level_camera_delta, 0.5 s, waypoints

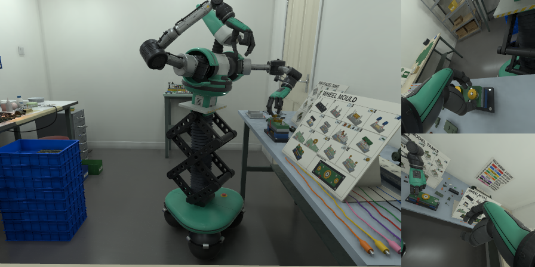R 167 -39 1137, 1 100 0, 97 -1 -25, 24, tips 15 27 125, 23 66 126, 6 67 125, -10 40 66, -21 39 59. L 395 250 1378, 0 100 -1, 85 0 53, 36, tips 15 -21 124, 24 -72 125, 6 -73 126, -10 -41 65, -21 -39 60. Base. Camera 1164, 0 26 97, 100 -2 0

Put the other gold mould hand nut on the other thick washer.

R500500500500500500499t500500500i500500500m500499500r500500500l500500500 L516447549500472499499t500500500i500500500m500501500r500500500l501500500 B500500500
